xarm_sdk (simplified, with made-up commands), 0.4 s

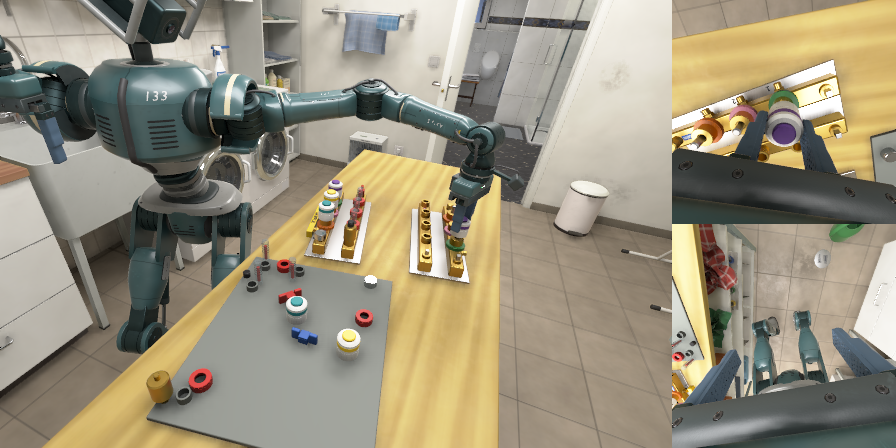R 347 -63 1152, 0 0 -100, 0 -100 0, 110. L 147 763 966, 0 0 -100, 74 -67 0, 39. Base. Camera 871 473 1383, -85 -1 -52, -5 100 6
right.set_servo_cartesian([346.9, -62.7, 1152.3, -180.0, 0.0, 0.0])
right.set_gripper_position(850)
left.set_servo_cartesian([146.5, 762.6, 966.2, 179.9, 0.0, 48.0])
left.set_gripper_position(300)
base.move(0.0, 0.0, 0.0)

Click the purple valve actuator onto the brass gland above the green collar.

right.set_servo_cartesian([347.0, -62.8, 1152.3, -180.0, 0.0, 0.0])
left.set_servo_cartesian([146.8, 763.1, 955.9, 179.9, 0.0, 48.0])
left.set_gripper_position(2)
base.move(0.0, -0.2, 0.0)
